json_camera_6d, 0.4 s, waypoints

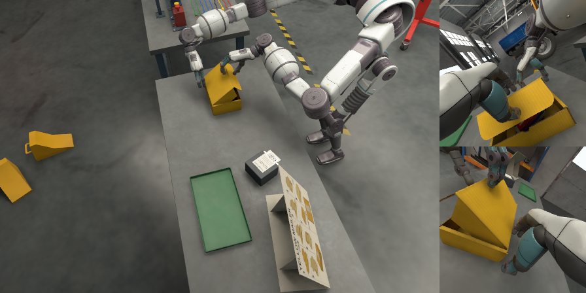R -107 -397 1860, 18 61 77, 14 76 -64, 84, tips 21 5 153, 29 109 155, 6 111 155. L 55 -418 1750, -36 61 70, 91 6 41, 46, tips 21 -25 153, 34 -92 154, 9 -92 154. Base. Camera 2149, -8 -58 -81
{"right": {"position": [-0.107, -0.397, 1.860], "rotation": [0.974, -0.223, -0.050, 0.141, 0.757, -0.638], "gripper": 0.084, "thumb": [0.021, 0.005, 0.153], "index": [0.029, 0.109, 0.155], "middle": [0.006, 0.111, 0.155]}, "left": {"position": [0.055, -0.418, 1.750], "rotation": [-0.205, -0.788, 0.580, 0.911, 0.064, 0.408], "gripper": 0.046, "thumb": [0.021, -0.025, 0.153], "index": [0.034, -0.092, 0.154], "middle": [0.009, -0.092, 0.154]}, "base": [0.000, 0.000, 0.000]}

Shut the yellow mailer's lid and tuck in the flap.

{"right": {"position": [-0.075, -0.335, 1.853], "rotation": [0.974, -0.222, -0.047, 0.142, 0.757, -0.638], "gripper": 0.085, "thumb": [0.021, 0.005, 0.153], "index": [0.030, 0.112, 0.155], "middle": [0.006, 0.110, 0.155]}, "left": {"position": [0.053, -0.416, 1.752], "rotation": [-0.206, -0.787, 0.581, 0.912, 0.061, 0.406], "gripper": 0.047, "thumb": [0.022, -0.025, 0.153], "index": [0.034, -0.092, 0.154], "middle": [0.009, -0.092, 0.154]}, "base": [0.000, 0.000, 0.000]}
